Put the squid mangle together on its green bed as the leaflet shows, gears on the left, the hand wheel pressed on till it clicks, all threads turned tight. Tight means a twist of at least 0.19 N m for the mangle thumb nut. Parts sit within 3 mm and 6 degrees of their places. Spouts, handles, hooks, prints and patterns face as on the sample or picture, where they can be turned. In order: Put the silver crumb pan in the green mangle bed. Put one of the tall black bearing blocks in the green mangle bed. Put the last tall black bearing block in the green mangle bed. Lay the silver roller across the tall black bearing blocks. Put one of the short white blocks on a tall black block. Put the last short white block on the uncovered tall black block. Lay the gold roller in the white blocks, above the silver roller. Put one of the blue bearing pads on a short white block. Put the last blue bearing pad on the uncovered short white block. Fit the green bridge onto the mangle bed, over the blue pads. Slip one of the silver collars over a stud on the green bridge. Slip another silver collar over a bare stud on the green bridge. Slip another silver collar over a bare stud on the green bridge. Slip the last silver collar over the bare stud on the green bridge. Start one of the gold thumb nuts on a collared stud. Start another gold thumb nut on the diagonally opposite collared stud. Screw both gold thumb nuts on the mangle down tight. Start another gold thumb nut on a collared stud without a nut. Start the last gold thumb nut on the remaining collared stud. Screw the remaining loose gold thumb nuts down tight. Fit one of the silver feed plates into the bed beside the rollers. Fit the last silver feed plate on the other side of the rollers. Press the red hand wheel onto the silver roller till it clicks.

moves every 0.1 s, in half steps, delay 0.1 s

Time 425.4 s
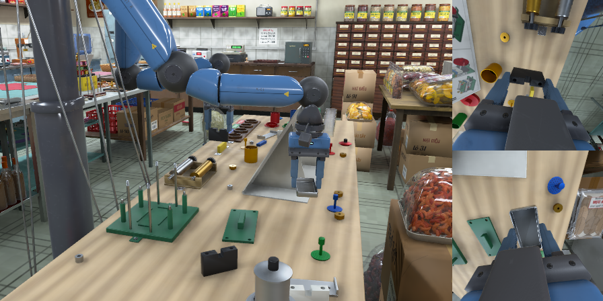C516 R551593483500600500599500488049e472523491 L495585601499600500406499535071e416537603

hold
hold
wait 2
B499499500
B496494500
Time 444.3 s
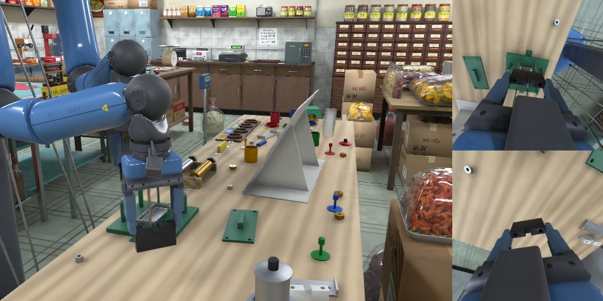C516 R469585412500600500592500540071e394538434 L451572460501600500404501529071e407534523

hold
hold
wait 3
L503512508
L503496508
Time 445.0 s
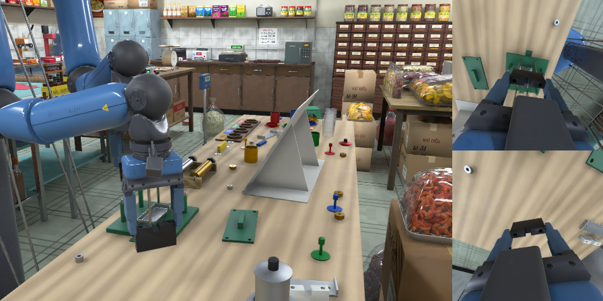C516 R469585412500600500592500540071e394538434 L451573460500600499404501529071e407534523

L503480506
L500468502
L498478500
hold
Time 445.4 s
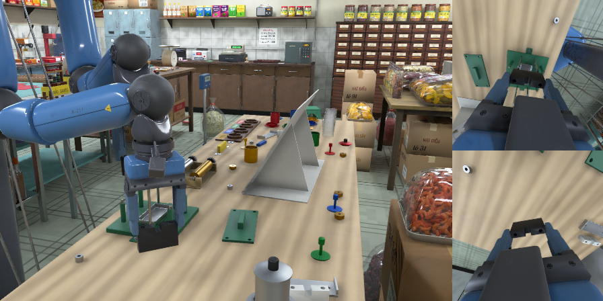C516 R470585412500600500592500540071e394538434 L452569461500600501404500529071e408534523

hold
hold
hold
hold
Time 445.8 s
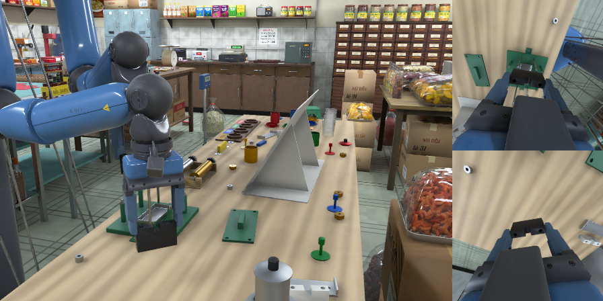C516 R470585412500600500592500540071e394538434 L451568461500600501404500529071e408534522

hold
hold
hold
hold
hold
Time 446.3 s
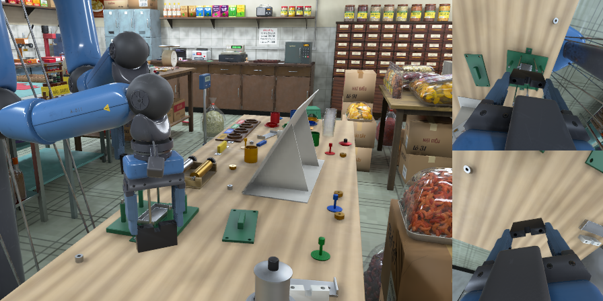C516 R470585412500600500592500540071e394538434 L452568461500600501404500529071e408534522

hold
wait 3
L498508500496500500500
L500516500494500501500
L500520502492500503500
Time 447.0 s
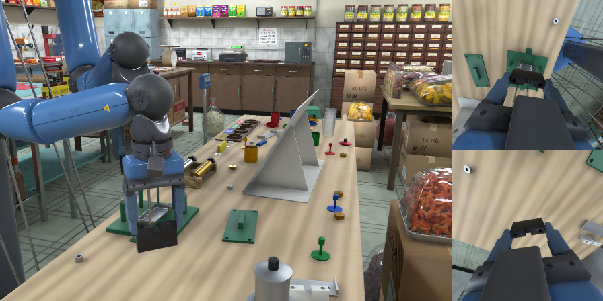C516 R470585412500600500592500540071e394538434 L452569460500600500404500529071e407534523

L500518502492500503500
L500512500
hold
L500506500
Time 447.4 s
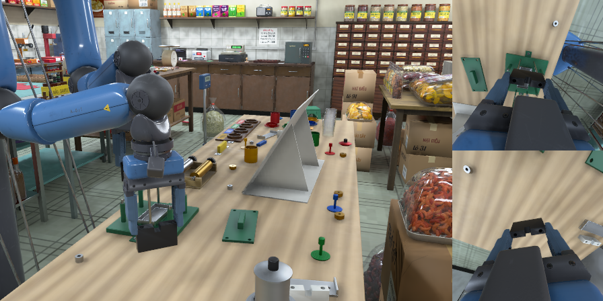C516 R470585412500600500592500540071e394538434 L452573461498600495404500529071e406535525

L500512500
L498516500
L498516500
hold
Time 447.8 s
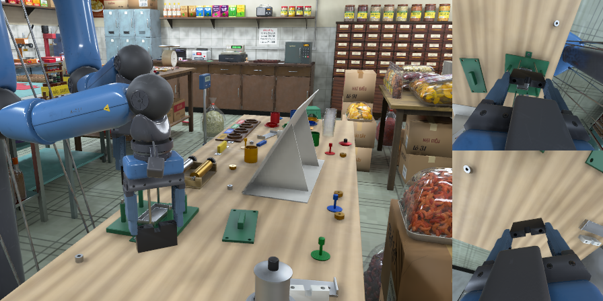C516 R470585412500600500592500540071e394538434 L452575461498600495404500529071e406535526

L500504500
L500500500
hold
L500502500
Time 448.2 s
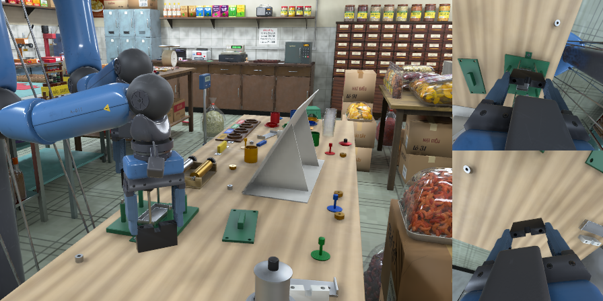C516 R470585412500600500592500540071e394538434 L452577461498600495404500529071e406535526

L500516500
L500534500
L500558500
L498576502
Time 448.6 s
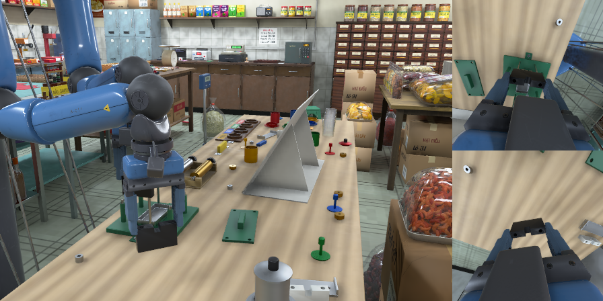C516 R470585412500600500592500540071e394538434 L452582460498600495404500529071e405535526

L498584502
L500578500
L500558500
L500536498
